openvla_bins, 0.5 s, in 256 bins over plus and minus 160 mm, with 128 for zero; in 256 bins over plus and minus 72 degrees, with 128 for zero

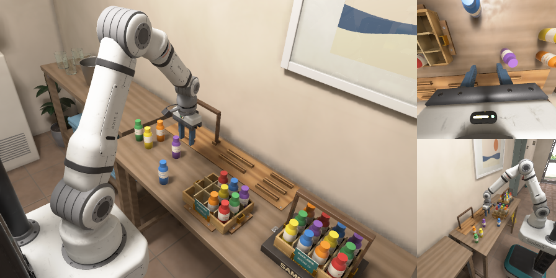R -84 -1 1143, -5 81 58, -70 -44 56, 46. Base. Camera 793, 6 -81 -58

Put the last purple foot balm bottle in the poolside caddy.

95 106 160 128 128 128 107 128 128 128
